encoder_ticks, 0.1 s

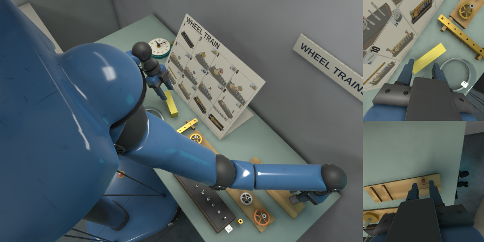R joints 55 32 65 0 -96 -42, 386 -662 55, 0 0 -100, -23 -97 0, 30. L joints -22 2 108 20 -97 -53, 432 -8 83, 7 -40 -91, -98 -18 0, 50. Torso joints 758. Base. Camera -7 -439 955, 37 29 -88, 61 -79 -1
2679,2407,2783,2047,954,1565,30,1800,2072,3280,2279,948,1443,50,758,0,0,2048

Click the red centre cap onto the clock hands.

2679,2405,2773,2047,969,1563,30,1800,2072,3280,2279,947,1443,50,758,0,0,2048
